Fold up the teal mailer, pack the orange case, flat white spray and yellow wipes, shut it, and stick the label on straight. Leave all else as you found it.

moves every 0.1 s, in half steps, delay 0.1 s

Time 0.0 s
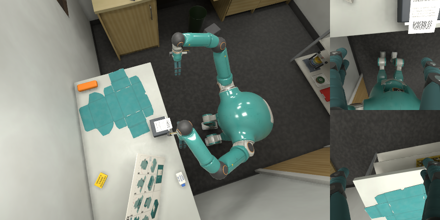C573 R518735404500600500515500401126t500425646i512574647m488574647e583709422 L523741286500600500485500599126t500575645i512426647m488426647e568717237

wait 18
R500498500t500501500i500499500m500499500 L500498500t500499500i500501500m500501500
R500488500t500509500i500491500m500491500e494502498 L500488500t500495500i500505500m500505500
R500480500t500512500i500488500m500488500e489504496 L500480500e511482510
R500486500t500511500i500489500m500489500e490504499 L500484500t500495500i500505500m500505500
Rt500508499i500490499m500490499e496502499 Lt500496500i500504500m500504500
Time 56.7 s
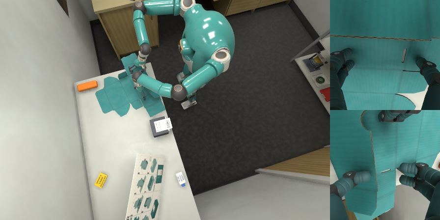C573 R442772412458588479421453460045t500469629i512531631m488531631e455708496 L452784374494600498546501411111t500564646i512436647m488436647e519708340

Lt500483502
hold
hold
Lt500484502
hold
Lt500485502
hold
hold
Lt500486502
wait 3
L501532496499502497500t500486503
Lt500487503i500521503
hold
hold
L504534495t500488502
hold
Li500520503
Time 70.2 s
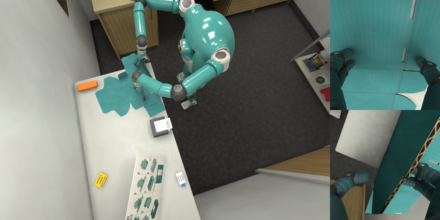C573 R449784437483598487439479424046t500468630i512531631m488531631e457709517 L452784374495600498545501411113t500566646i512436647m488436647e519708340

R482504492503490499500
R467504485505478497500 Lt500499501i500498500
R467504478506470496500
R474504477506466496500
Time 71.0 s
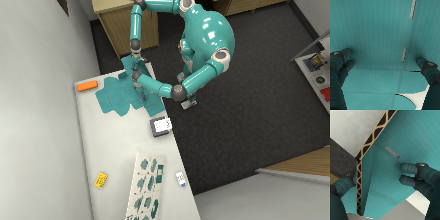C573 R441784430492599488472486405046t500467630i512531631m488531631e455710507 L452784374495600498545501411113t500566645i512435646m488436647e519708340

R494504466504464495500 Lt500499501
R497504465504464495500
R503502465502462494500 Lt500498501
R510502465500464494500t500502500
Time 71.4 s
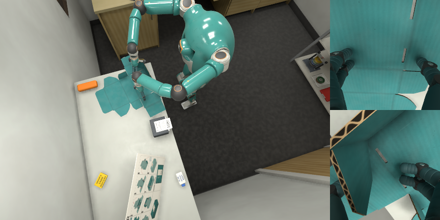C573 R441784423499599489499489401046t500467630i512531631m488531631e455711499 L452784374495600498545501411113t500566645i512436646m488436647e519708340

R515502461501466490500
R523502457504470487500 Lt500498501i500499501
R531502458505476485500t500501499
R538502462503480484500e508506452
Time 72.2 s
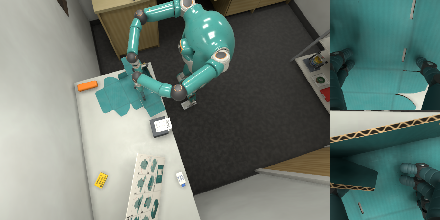C573 R455784410519598495531489406045t500468629i512531631m488531631e457715484 L452784374495600498545501411113t500566646i512435646m488436647e519708340

R517504499 Li500500501
hold
Lt500497501
Rt500500501
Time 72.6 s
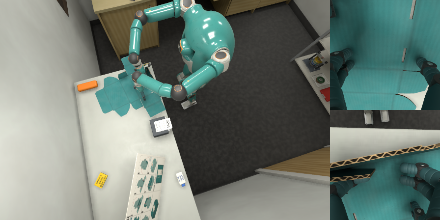C573 R460784409523597496533488406045t500468629i512531631m488531631e457715484 L452784374495600498545501411113t500566646i512436647m488436647e519708340

R492502499
R470502502500504506500
R445500507498508512500t500499500
R439486517497514516500t500499500
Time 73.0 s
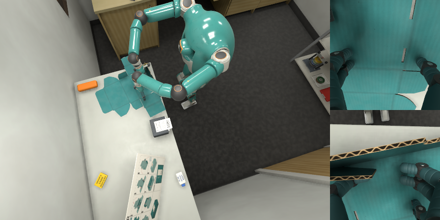C573 R455784410519598495531489406045t500468630i512531631m488531631e457715485 L452784374495600498545501411113t500565646i512435647m488436647e519708340

R448468529496516518500t500497502i500502501m500502501
R463444536496506518500 Li500501501
R480424540495494515500t500497503i500504504m500504504e495444558
R501420547495486515500m500503503e501440566
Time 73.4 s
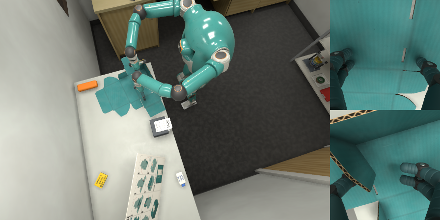C573 R446775417506599491526490404049t500466631i512532631m488532632e455706496 L452784374495600498545501411113t500565646i512435647m488436647e519708340

R523430552494482517500t500498502
R551460555496482518500t500499501
R573492558498484518500
R580512557496486518500
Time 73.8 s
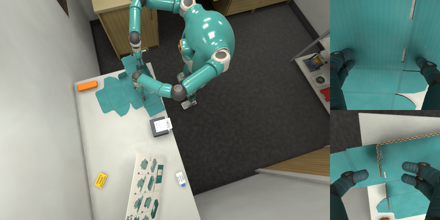C573 R454762429494599487540490409054t500464634i512535635m488535634e457698512 L452784374495600498545501411113t500565646i512435647m488436647e519708340

R574526550497486516500
R539550528499492508500
R503566505e497530497 Lt500497501i500502501
R477548488
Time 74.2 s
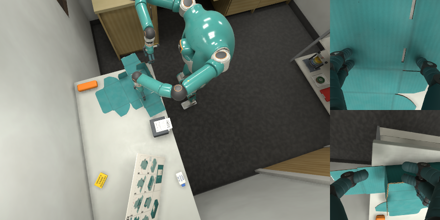C573 R466768437485597484547493412054t500464633i512535635m488535634e458700518 L452784374495600498545501411113t500565646i512435647m488436647e519708340

R466520482500498500500
R463508479
R465504486
R473502518
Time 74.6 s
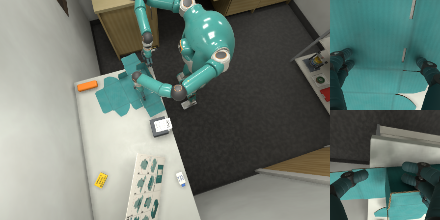C573 R459774434485598484548493413054t500464633i512535635m488535634e457703515 L452784374495600498545501411113t500566646i512435647m488436647e519708340

R485502556
R496502581
R500502587501500498500t500503498i500496496m500496496 Lt500496501
R493502584499500496500t500503499i500498500m500498500
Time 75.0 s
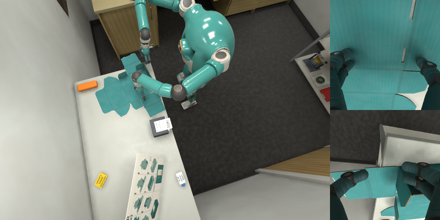C573 R457774444484597484548493413054t500464633i512535635m488535635e460702526 L452784374495600498545501411113t500566646i512435646m488436647e519708340

R478504573494500492500t500507497i500495499m500495499
R447510543489498482500t500502499i500499500m500499500 Li500503501
R415512514483498475500t500505499i500495498m500495498e511502518
R399512498480498472500t500508498i500492496m500492496
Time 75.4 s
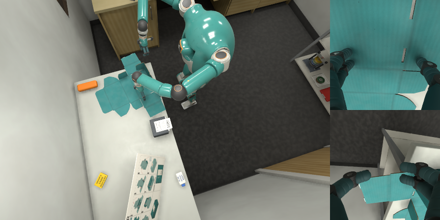C573 R450775460494597478548483414045t500469631i512531633m488531633e468700543 L452784374495600498545501411113t500565645i512435646m488436647e519708340

R396510495480496472500t500498500i500501498m500500498
R399512493481496475500t500497499i500502499m500501499
R403514493482496477500t500494499i500505500m500505500
R420526492484498480500
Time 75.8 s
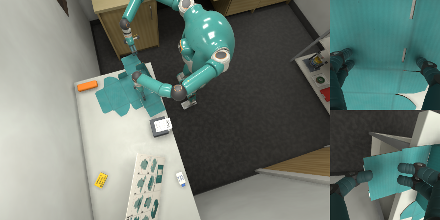C573 R428777458514592463544461419042t500470630i512529630m488529630e463708535 L452784374495600498545501411113t500566645i512435646m488436647e519708340

R443540493488498485500
R470552496
R490554492 Li500504502
R503540484500502500500e498512489
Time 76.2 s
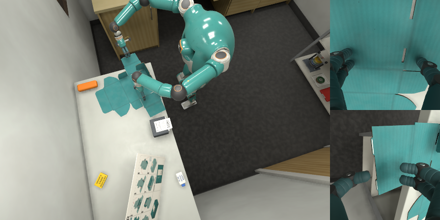C573 R418786457523587457541451423046t500468629i512531630m488531630e461718527 L452784374495600498545501411113t500566645i512435646m488436647e519708340

R511518474 Lt500495501
R513506467
R515504467
R509502480
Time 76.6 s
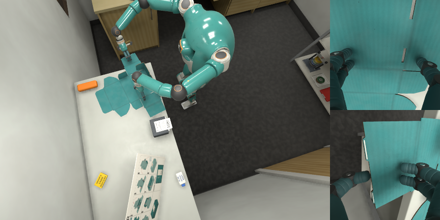C573 R421789451523587457541451423046t500468629i512531630m488531630e460718525 L452784374495600498545501411113t500565645i512435646m488436647e519708340

R501502492
Lt500495502i500505502
hold
R498500499502500501500t500501500i500499500m500499500
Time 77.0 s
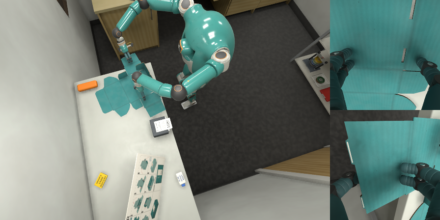C573 R422789450522587457541451423046t500468629i512531630m488531630e460718525 L452784374495600498545501411113t500565645i512435646m488436647e519708340

R502486501508500509500
R504468501516500516500
R507454492520500517500i500499500m500499500 Li500505502
R511450479520502515500
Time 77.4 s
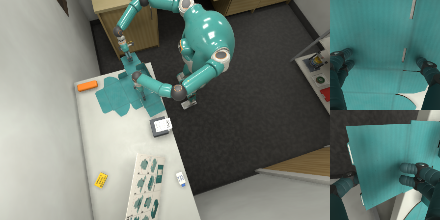C573 R423783450514593466545463418045t500468629i512530630m488530630e460711526 L452784374495600498545501411113t500566646i512436647m488436647e519708340

R513450467517502512500
R516454459513500506500t500501500e491462470
R518458458507500504500
R518458458505500504500
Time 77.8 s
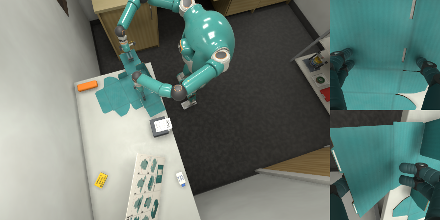C573 R428772442507596474546474415045t500468629i512530630m488530630e458702521 L452784374495600498545501411113t500566646i512436647m488436647e519708340

R518454460501500503500t500502500
R515454461497500501500t500502501
R518458460496498501500
R518460458494498500500
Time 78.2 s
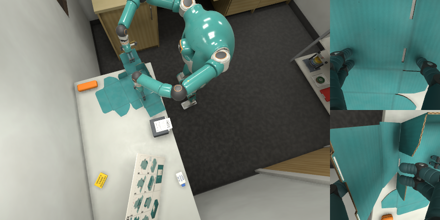C573 R432762434505596473547474415044t500469630i512530630m488530630e458698517 L452784374495600498545501411113t500566646i512436647m488436647e519708340

R520466452494500500500
R524474449494500500500e496484473
R524480447494500500500t500502499 Lt500494501
R524484447494500500500 Li500506501
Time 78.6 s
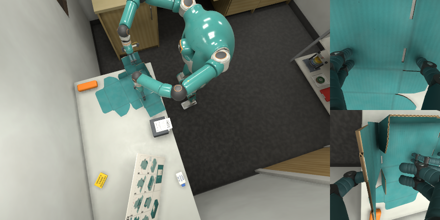C573 R438755423505595469547470417043t500469630i512530630m488530630e457695512 L452784374495600498545501411113t500566646i512436647m488436647e519708340

R525492445494498500500t500501499
R526498443495498503500t500501499
R526506443495500503500 Li500506502
R526510443496500501500t500501499 Lt500493502
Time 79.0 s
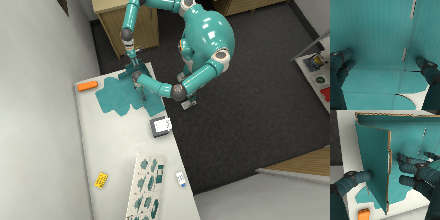C573 R444754411504594465548468419044t500469630i512530630m488530630e456696504 L452784374495600498545501411113t500566645i512436646m488436647e519708340

R517510463496500499500e498500474
R505506485
hold
Li500507503
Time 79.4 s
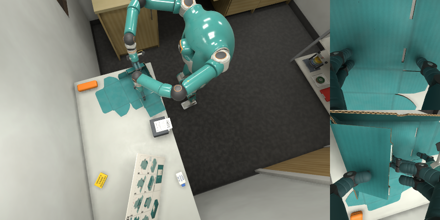C573 R446755406504593463548466419043t500470629i512530630m488530630e456696501 L452784374495600498545501411113t500566645i512435646m488436647e519708340

R496502501
R485494520503500499500
R473484544506500496500 Lt500493502
R467484554506500496500t500499501
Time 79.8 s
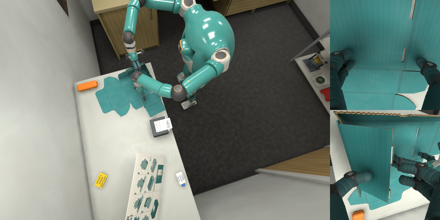C573 R444753411505594465548467418042t500470629i512530630m488530630e456695504 L452784374495600498545501411113t500565645i512435647m488436647e519708340

R466492558505500497500 Lt500492501i500507501m500503500
R463498559504500499500 L503526497498500499500t500487500i500512500m500511500
R464504557504502499500 L503516497m500511500
R466508558504502501500e508494539 L502504494500498500500i500514501m500511500
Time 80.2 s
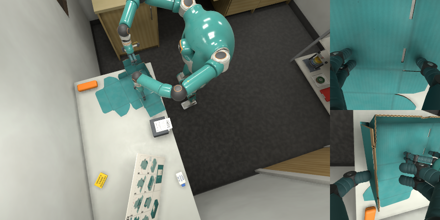C573 R436752425506595468547469417043t500469629i512530630m488530630e457695513 L452784374495600498545500411105t500562645i512437646m488442647e519708340

R468510559506500502500 L501492492t500490501i500515501m500512500
R471508556 L500486487t500493501i500514501m500512498
R475500551504500501500 L499486485502500501500t500496500i500512496m500512493
R483464530506500502500 L501490484504500501500t500495500i500512491m500512488
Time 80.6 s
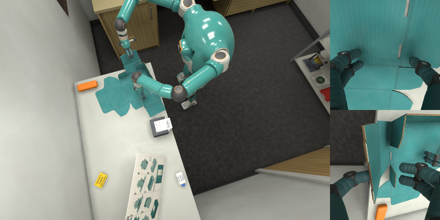C573 R430752437504596471547472416043t500469629i512530630m488530630e459694521 L452781372494600499546501411079t500552646i512454646m488457644e520706338

R494424504506502502500t500497500i500503501m500503501 L502492482504500501500t500493500i500509491m500505494
R515428463507502504500t500494507i500511513m500511513e499458460 L501492479504500501500t500491495i500505493m500503494
R529458427511500506500t500488515i500510515m500510515e492466430 L501494479504500501500t500490492i500503496
R534482410511500504500t500489514e490478410 L499496478504500501500t500491489i500501497
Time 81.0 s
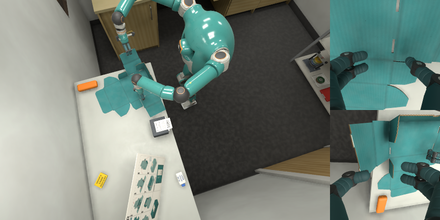C573 R432738431501597476548478415059t500463636i512539641m488539641e459686513 L452778367493600501546504411060t500542642i512464636m488465636e523705335

R537494403511502504500i500505506m500505506e493486403 L498498480504500501500t500492498i500505497m500505498
R540496401509502505500t500497503e500488401 L498494480504500501500t500502502i500500499m500501500
R539506403509502505500i500503501e505494398 L501498477504500499500t500500498m500499500
R532524418508502507500e509502412 L498496476503500499500t500497498i500501500m500501500
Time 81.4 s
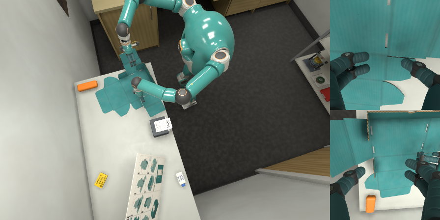C573 R441737409497599483547487413072t500455646i512544647m488544647e459683491 L452776363492600504546507411054t500538639i512466634m488466634e525705333

R526554437509500505500t500499500e505518430 L498502474501500496500t500490496i500506499m500506499
R514574465507500504500e500528458 L496502475503500497500t500500497i500499500m500499500
R506586487503500505500e494536479 L496504473
R504586495503500505500e495538490 L496500473501500498500
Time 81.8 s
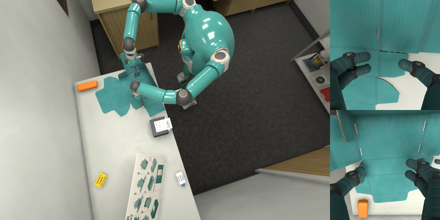C573 R444749400494599489547493412072t500455645i512544647m488544647e460687481 L451776358494600506546508412047t500533635i512468634m488468634e525706333

R503588499503502503500e496540486 L498504476501500496500
R503592497503500503500e497542484 L496510475503500497500
R501590496503500505500 L492510474
R503590497504500506500 L490530480
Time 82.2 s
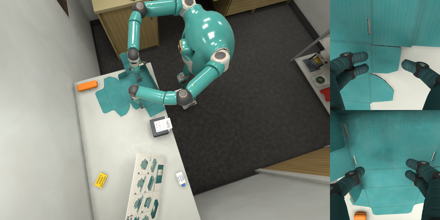C573 R445768400490599491547497412073t500455645i512544647m488544647e459695478 L450777352495600508546509412054t500536634i512465634m488465634e526706333

R503584499 L489544488
R501562498501500503500 L493542496
R500536500 L496530499
R499528502 L500522500
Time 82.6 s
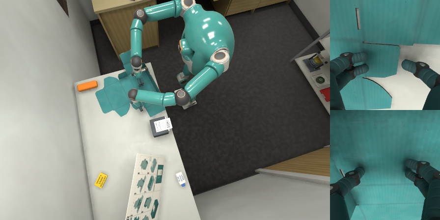C573 R445782399488599492547498412072t500455646i512543645m488544647e459704475 L449785350495600508546509412054t500536634i512465634m488465634e524712335

R499534504 L498518499
R499536504i500502502
Ri500503503 L496506499
Rt500502501 Lt500500501
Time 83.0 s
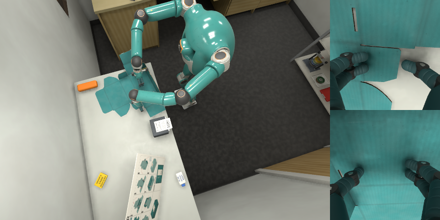C573 R445783398488599491547498412073t500453645i512542645m488544647e459705474 L449787350496600507546508412053t500536632i512465634m488465634e524713335

Ri500504504
Ri500505504 Lt500501502
L494504506
Rt500503501i500506504 L489502513
Ri500507504 L487504519t500500502
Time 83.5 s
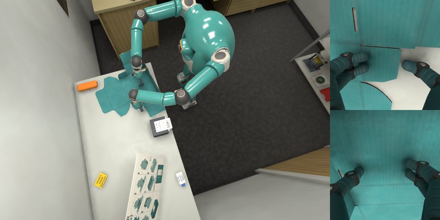C573 R445782398489599491547497412073t500453645i512542645m488544647e459705475 L449787351496600507546508412054t500537633i512465634m488465634e523713336

L487502519504500501500e494494506
Rt500503500i500508503 L492496512513500504500
Ri500508503 L496490505524502510500
Rt500504500i500509503 L498486499530502517500t500494500
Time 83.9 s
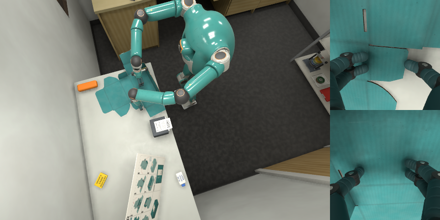C573 R445782399489599491547497412072t500454646i512542646m488544647e459705475 L448785353493599514546516412058t500541635i512465634m488465634e524713334

L499482497532500517500t500493500
Ri500509503 L499478497534500518500
L496474499534500518500t500492498
Ri500510503 L494468506523500512500
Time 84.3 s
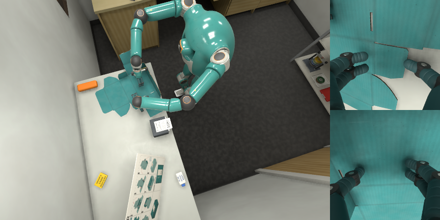C573 R445782399489599490547496412072t500454645i512543646m488544647e459705475 L448781352480591536542541419058t500540636i512465634m488465634e533716327

L489462515509500503500t500491497
Ri500511502 L482458530495500496500t500491497
L477462537487500494500t500494499i500503496m500503496
L488490517489502494500i500502500m500502500
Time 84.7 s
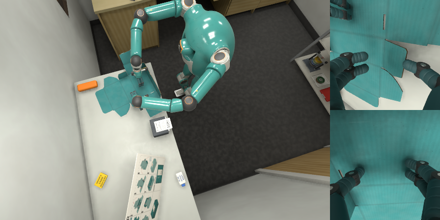C573 R445782399489599490547496412072t500455646i512543647m488544647e459705476 L447772356481592534543539419053t500536633i512466634m488466634e531711328

Ri500511502 L505524485495502496500t500495499i500503499m500504499e501498498
Ri500511502 L513540467499500497500t500495499i500503500m500503500
L514538465499500497500m500503499
L510538472t500498499m500501499
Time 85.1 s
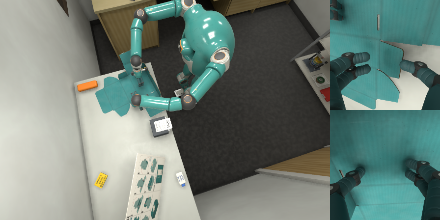C573 R445782399489599490547496412071t500456645i512544647m488544647e459705476 L449778351484594531543535417045t500531632i512469633m488469633e532713327

Rt500501500 L505538480498500499500t500499499i500501499m500501499
L496532501t500503498i500499498m500499498
Ri500511502 L485520518t500500498i500500499m500500499
L480506527497500501500i500500499m500500499
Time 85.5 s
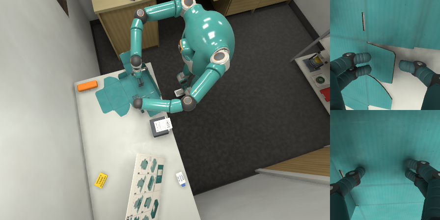C573 R445782399489599490547496412071t500455645i512544647m488544647e459705476 L449784351484594530543534417045t500532630i512470631m488470631e531716328

L482490528496500505500i500502500m500502500
Ri500512502 L482474528493500508500t500499499i500504499m500504499
Rt500500501 L482466528492500512500t500496499i500506499m500506499e501468496
L481468532495500515500t500492497i500508497m500508497
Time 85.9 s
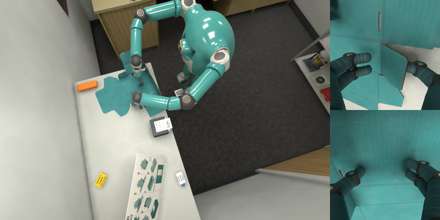C573 R445782399489599490547496412071t500455645i512544647m488544647e459705476 L446779357478594525541532415041t500531630i512473630m488473630e531712328

L477474537499500516500t500490496i500507497m500507497
Ri500513501 L476484540506502515500t500490496i500507497m500507497
L473496542514504515500t500494498i500504499m500504499
L476512540521504513500
